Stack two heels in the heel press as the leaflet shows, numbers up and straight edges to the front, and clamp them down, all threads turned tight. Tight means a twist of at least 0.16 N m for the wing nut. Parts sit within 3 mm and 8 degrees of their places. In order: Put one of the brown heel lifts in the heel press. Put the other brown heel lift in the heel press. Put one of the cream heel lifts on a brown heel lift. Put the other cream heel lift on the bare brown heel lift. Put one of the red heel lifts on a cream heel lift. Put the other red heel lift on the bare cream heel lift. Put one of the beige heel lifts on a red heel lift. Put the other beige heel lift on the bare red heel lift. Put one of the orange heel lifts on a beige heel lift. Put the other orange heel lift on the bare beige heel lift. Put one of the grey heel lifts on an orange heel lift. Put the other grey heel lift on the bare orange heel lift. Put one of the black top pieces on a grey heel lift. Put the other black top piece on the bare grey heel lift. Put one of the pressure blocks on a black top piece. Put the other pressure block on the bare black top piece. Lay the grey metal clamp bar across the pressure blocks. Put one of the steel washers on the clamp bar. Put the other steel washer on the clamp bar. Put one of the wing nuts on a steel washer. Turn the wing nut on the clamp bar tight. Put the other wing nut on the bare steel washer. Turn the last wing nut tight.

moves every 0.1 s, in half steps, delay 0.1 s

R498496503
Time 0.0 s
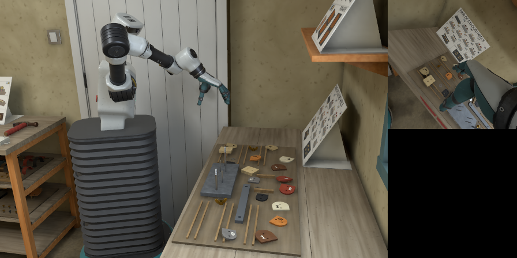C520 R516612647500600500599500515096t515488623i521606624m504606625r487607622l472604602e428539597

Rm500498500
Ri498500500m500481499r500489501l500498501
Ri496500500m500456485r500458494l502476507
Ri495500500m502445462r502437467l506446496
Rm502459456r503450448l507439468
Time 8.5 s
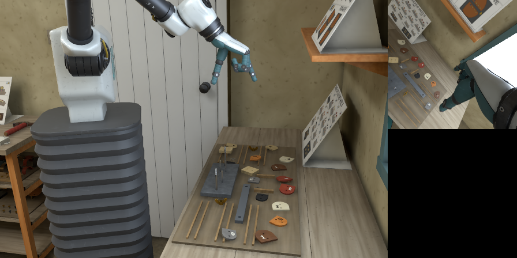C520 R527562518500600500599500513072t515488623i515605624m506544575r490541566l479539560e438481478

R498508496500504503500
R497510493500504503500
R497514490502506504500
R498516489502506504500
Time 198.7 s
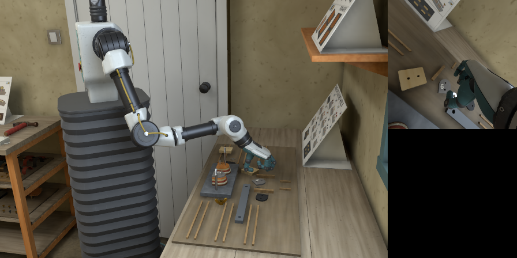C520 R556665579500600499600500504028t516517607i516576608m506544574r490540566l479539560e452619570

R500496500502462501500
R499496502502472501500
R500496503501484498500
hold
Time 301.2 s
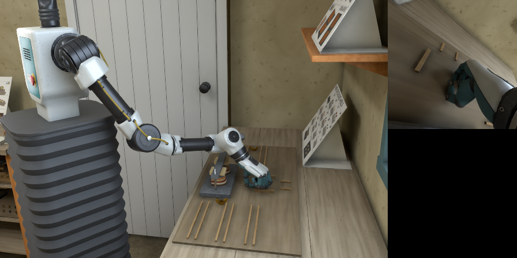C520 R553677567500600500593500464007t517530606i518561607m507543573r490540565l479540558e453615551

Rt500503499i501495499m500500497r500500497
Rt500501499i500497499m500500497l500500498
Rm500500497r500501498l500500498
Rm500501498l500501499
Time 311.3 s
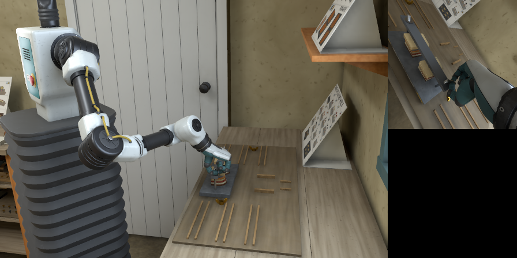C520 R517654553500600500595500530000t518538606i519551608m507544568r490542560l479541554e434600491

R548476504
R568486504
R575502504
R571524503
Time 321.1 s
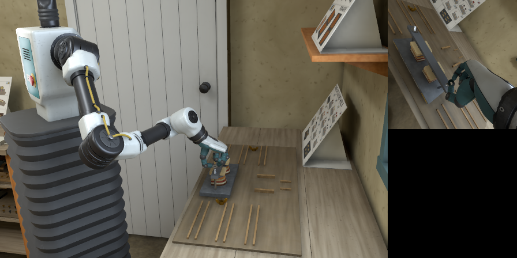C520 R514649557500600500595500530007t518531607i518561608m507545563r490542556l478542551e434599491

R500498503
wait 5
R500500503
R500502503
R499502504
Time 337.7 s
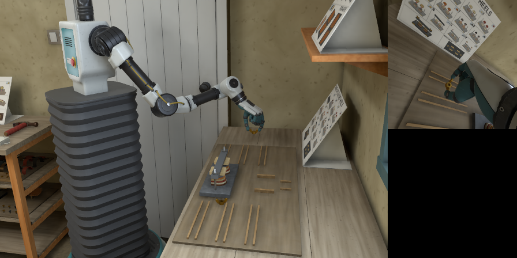C520 R562648659500600500594500465022t515521625i515572625m507545563r490542556l478542551e464612639

B500500487
B500500472
B501499457
B501499446
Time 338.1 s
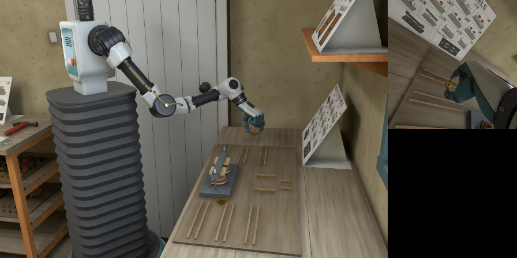C520 R560648646500600500591500459022t515521625i515572625m507545563r490542556l478542551e461612634

R498496499 B501499436
B500499430
B501499426
B501499425
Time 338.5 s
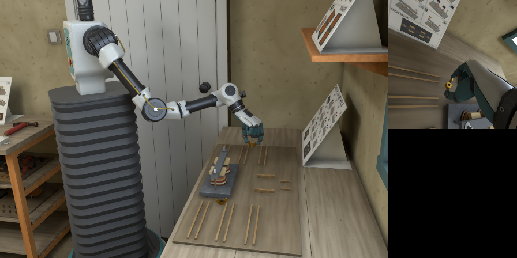C520 R553648616500600500582500443022t515521625i515572625m507545563r490542556l478542551e455612623

B501499428
B500498436
B500499444
B500499455
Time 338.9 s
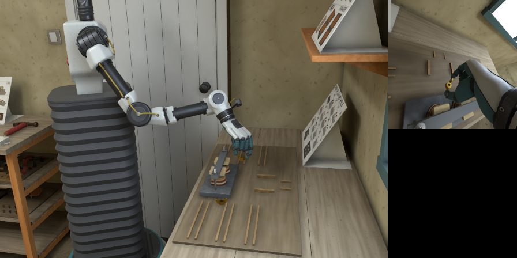C520 R538648582500600500569500428022t515521625i515572625m507545563r490542556l478542551e443612609

B501500469
B501500484
hold
hold
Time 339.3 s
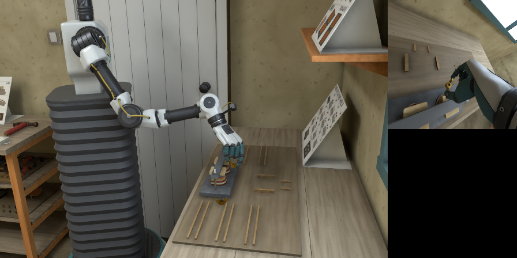C520 R531648571500600500563500422022t515521625i515572625m507545563r490542556l478542551e436612604

hold
hold
R497492500
R494480498500506500500
R489464495500514500500
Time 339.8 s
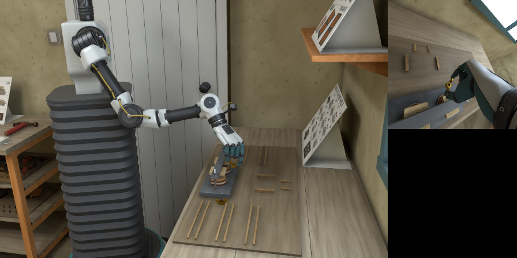C520 R531648571500600500563500423022t515521625i515572625m507545563r490542556l478542551e436612604

R479458488500530500500
R468460480500544500500
R459470471500558500500
R452480467498566499500
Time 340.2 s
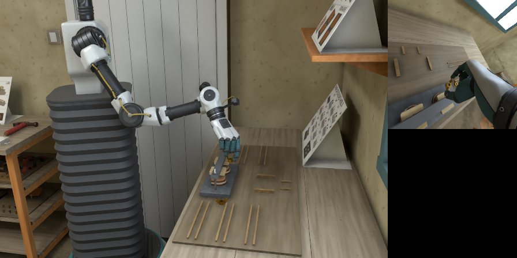C520 R527641568500600500546501411022t515521625i515572625m507545563r490542556l478542551e437611603

R452492467500566500500
R457498470499562502500
R464500475499552502500
R472504480499542502500
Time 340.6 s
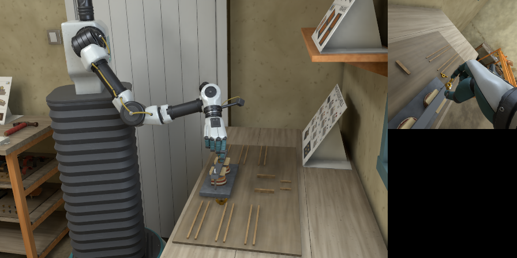C520 R518639561500600500501500400022t515521625i515572625m507545563r490542556l478542551e440609602

R479508488500528500500
R487512494500516500500
R491508499
R497500500500502500500
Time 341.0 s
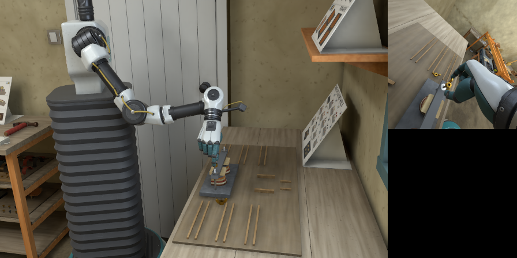C520 R514642557500600500479500402022t515521625i515572625m507545563r490542556l478542551e441608601

hold
hold
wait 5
R499496504
R501498506
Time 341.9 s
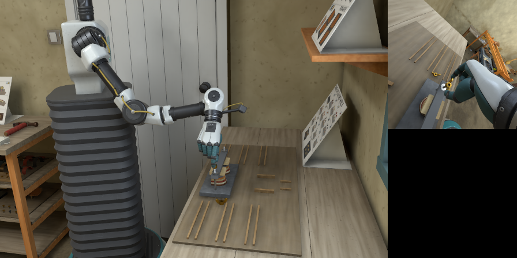C520 R514642557500600500478500403022t515521625i515572625m507545563r490542556l478542551e441608601

hold
R499500502
R497502500
R497504500
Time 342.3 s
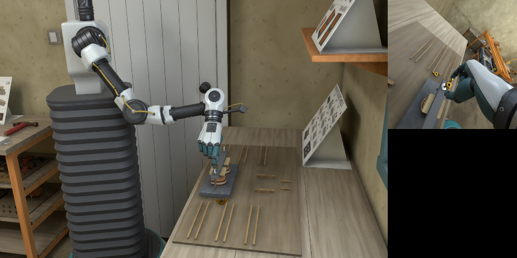C520 R514643558500600500478500403022t515521625i515572625m507545563r490542556l478542551e442608602

R496504502
R498504503
R499502502
hold
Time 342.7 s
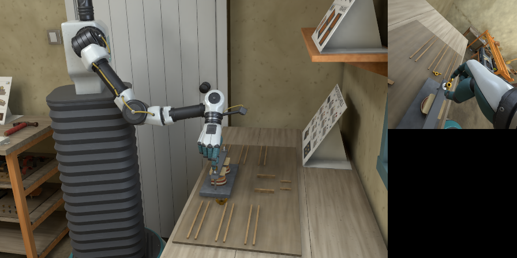C520 R514645558500600500478500403022t515521625i515572625m507545563r490542556l478542551e441608602

hold
hold
R496498502
R496502502
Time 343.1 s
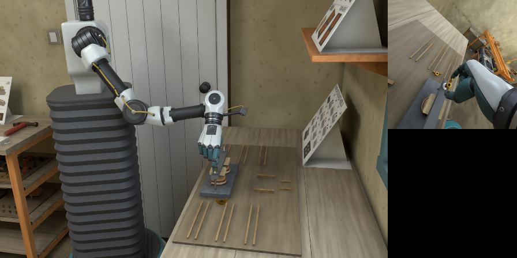C520 R514645558500600500478500403022t515521625i515572625m507545563r490542556l478542551e441608602

R499502502
R499502502
hold
hold
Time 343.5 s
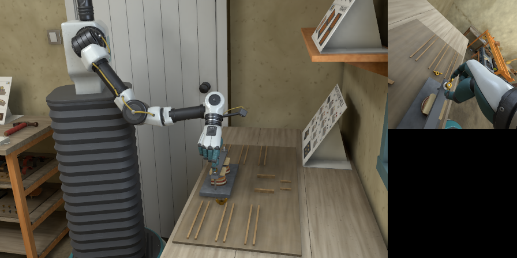C520 R514646558500600500478500403022t515521625i515572625m507545563r490542556l478542551e441608602

hold
Rt501505499i501496499
Rt500501500i500500501
Rt500498500i500502500
Rt500496500i500504500
Rt500492500i500506500m500499503r500499502l500499501
Ri500505500m500500506r501497503l501498505
Rt500497500i500502500m500500506r500498506l500499504
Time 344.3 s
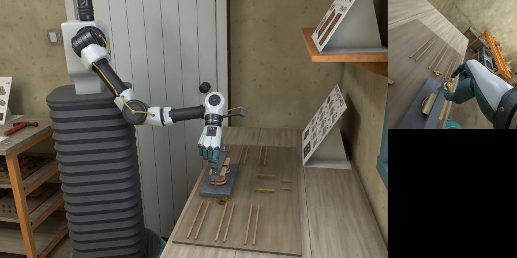C520 R514646558500600500478500403029t514517625i515577625m507544564r490542556l478542551e441608602

Rm500500506r500499504l501498504
R502496504m500499505r500500503l501499504
R513496506m500499504r500500502l501499504
R518496513500496500500r500500502
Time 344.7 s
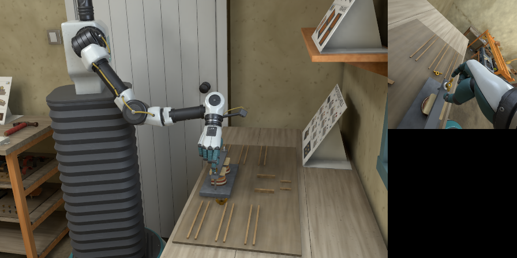C520 R515646558500600500478500403033t514514625i515579625m507544572r490540562l479539557e443607603

R519496521500490500500r500500502
R507498517500486500500r500500502l500500501
R484498506500486500500r500500502
R463498501498486499500
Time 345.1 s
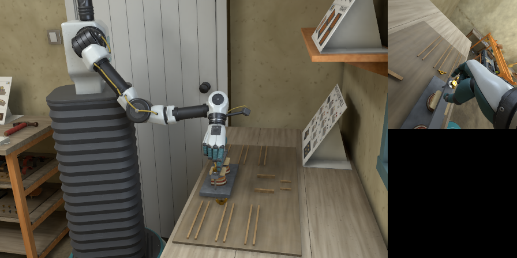C520 R518646561500600500485500401033t514514625i515579625m507543574r490540565l479539559e442609604

R451498510498486499500
R455498529500486500500
R472498547502488501500
R499496550500486500500
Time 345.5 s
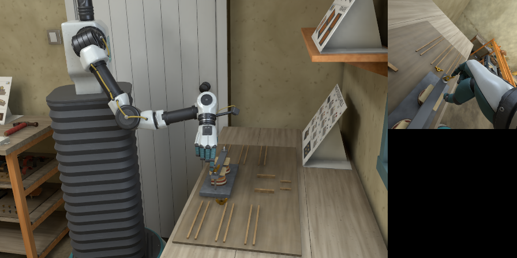C520 R510647563500600500494500400033t514514625i515580626m507543574r490540566l479539560e433614602

R522498545500486500500
R537498524500486500500i500495500
R544498499500486500500
R537496475500486500500i501494500
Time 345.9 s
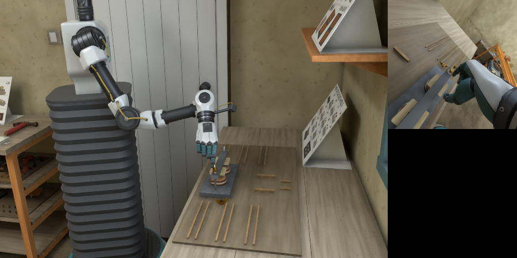C520 R513647571500600500504500400034t514514625i514582625m507543574r490540566l479539560e433615608

R519496455500484500500
R493498451501486498500i501501500
R467498460501486498500i501504500
R451496480500486500500i501505500
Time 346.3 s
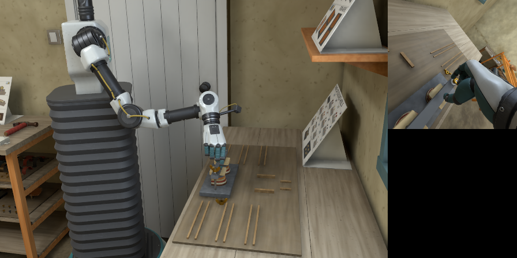C520 R517647563500600500514500401030t514514625i515574625m507543574r490540566l479539560e435612602

R443496504500486500500i500506500
R452496527500486500500i499505500
R471496545500486500500
R497498549500486500500i498499500
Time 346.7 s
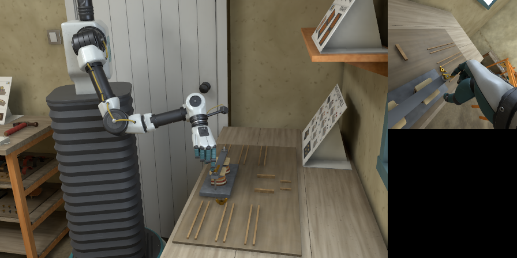C520 R507647564500600500526500404034t514514625i516583625m507543574r490540566l479539560e421616596

R522498542500486500500i499496500
R540498523500486500500i500494500
R547498499500486500500i501493500
R539498476500486500500i502493500
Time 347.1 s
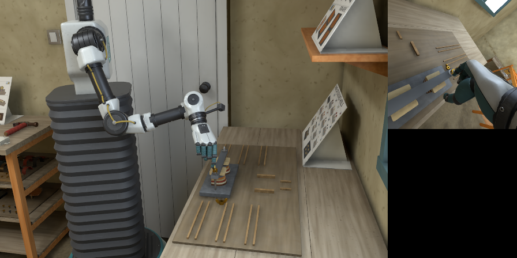C520 R511647570500600499535500406034t515514625i513582625m507543574r490540566l479539560e425617601

R521498456500484500500i502497500
R494498449500484500500
R467498457501486498500i501504501
R450496477501486498500i500505501
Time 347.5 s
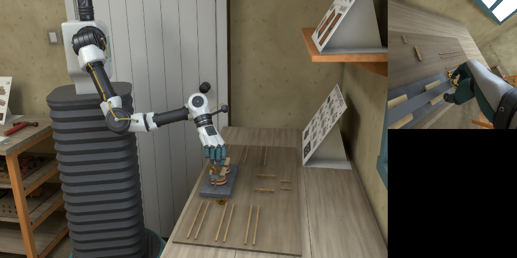C520 R514647562500600500546500411030t514514625i516574625m507543574r490540566l479539560e421614591

R443496501500486500500i500506501
R454496527500486500500i499503500
R473498545500486500500i499500500
R498498548500486500500
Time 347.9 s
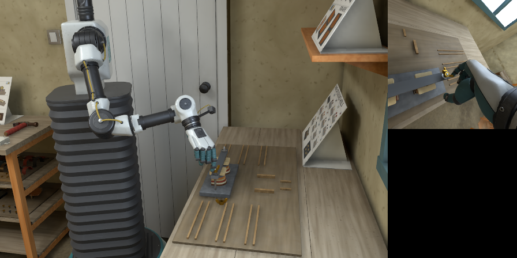C520 R505647562500600500554500416034t514514625i516583626m507543574r490540566l479539560e412613585

R522498542500486500500i499495500
R540498523500486500500i500493500
R547498499500486500500i502493500
R540498474500486500500i502496500
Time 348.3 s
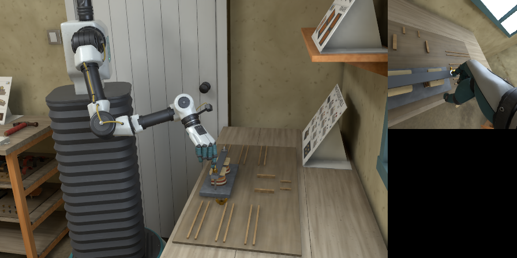C520 R508647569500600500562500421033t514514625i513580626m507543574r490540566l479539560e413616591

R520498453500486500500i502501500
R495498448500486500500
R468498455500486500500i500505500
R451496476500486500500i499506500
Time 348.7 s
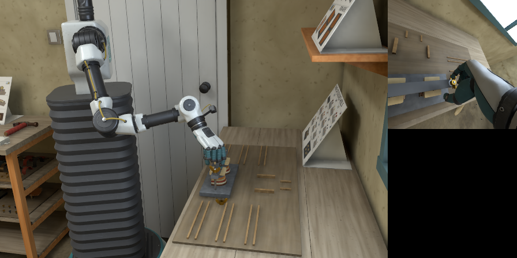C520 R512648560500600500571500429030t514514625i517574625m507543574r490540566l479539560e412610581

R446496501500486500500
R454496527500486500500i498502500
R473498545500486500500
R498498548500486500500i499496500
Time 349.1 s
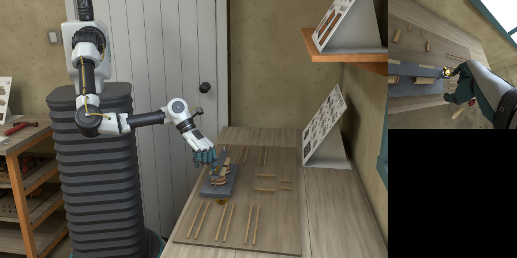C520 R503647560500600500577500436035t514514625i515584625m507543574r490540566l479539560e403605573

R523498540500486500500i500494500
R543496523500486500500i502493500
R549496500502484501500i503493500
R540498474500484500500i502498500
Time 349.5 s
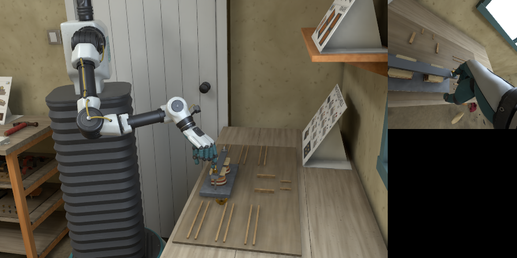C520 R506647567500600499583500444032t515514625i513579625m507543574r490540566l479539560e405610578

R522500454500484500500
R500500451500486500500i500504500
R483498461500486500500i500505500
R481496479500488500500i499506500
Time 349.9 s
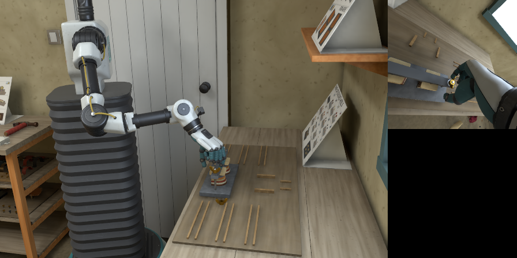C520 R512648560500600500589500454030t514514625i516574625m507543574r490540566l479539560e409605574

R492496494500490500500i499504500
R505496503500492500500
R518498510
R520498509i500499500
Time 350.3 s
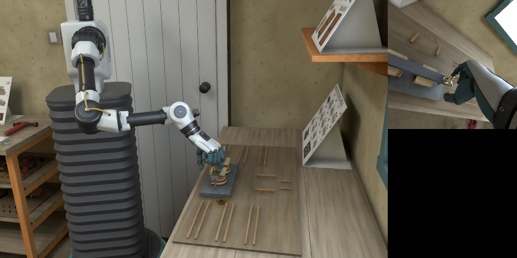C520 R510648557500600500592500461033t514514625i515580625m507543574r490540566l479539560e406601569

R515498503
R510498497
hold
R499496502
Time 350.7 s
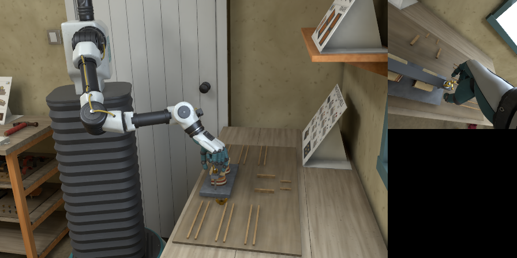C520 R513648557500600500592500462033t514514625i515580625m507543574r490540566l479539560e410603572

hold
hold
Rt502515500i505492501
hold
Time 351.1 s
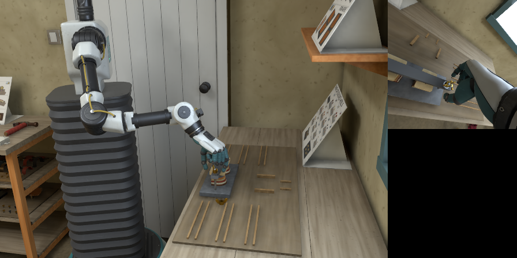C520 R513648557500600500592500461033t514514625i515580625m507543574r490540566l479539560e410603572

Ri504491501
Ri502491499
Ri501493499
hold
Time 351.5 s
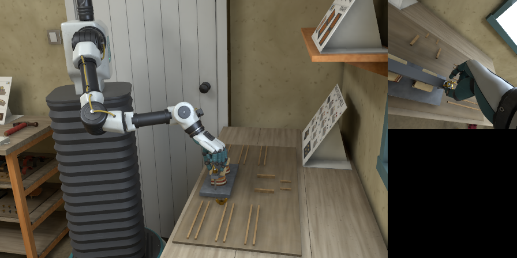C520 R513648557500600500592500462013t516528625i521569626m507543574r490540566l479539560e410603572

hold
hold
hold
R500498500500542500500
R498498499500586500500
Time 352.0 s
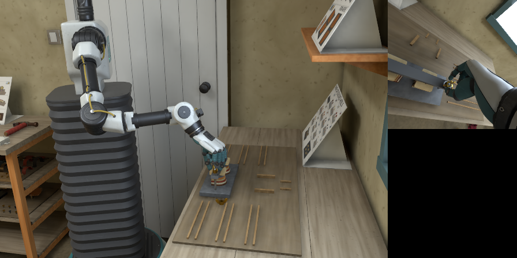C520 R513648556500600500588500452010t516529625i521565625m507543574r490540566l479539560e411605574

R498498503498604499500
R498496506498606499500
R498496506499606502500
R498496506499606502500
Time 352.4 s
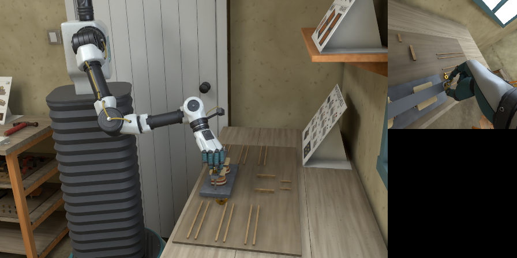C520 R513648557501600501540500408011t514529625i521565625m507543574r490540566l479539560e421612588

R498496506499590502500t503500499i499498500
R499496504499570502500t506501499i498497500
R498496503499546502500t509501499i497496500
R497496505500526500500t511502500i497496500
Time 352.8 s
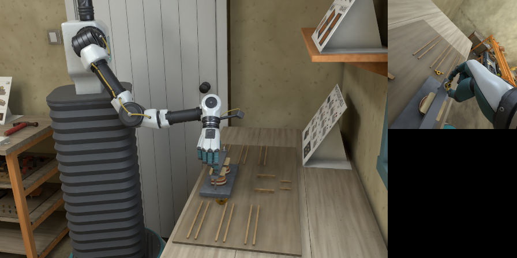C520 R513648557500600500483500402011t510528623i522565626m507543574r490540566l479539560e438610601

R497496505500514500500t513503500i497496499
hold
hold
hold
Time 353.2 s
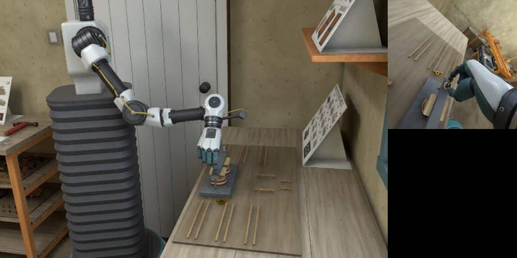C520 R513648557500600500476500403007t509532623i521565626m507543574r490540566l479539560e441608602

R494498501500460500500t507497502i500500499
R493498500500420500500t503499501i500499500
R494494501500412500500t499500499i501501500
R498488499500426500500t496498499i501503501
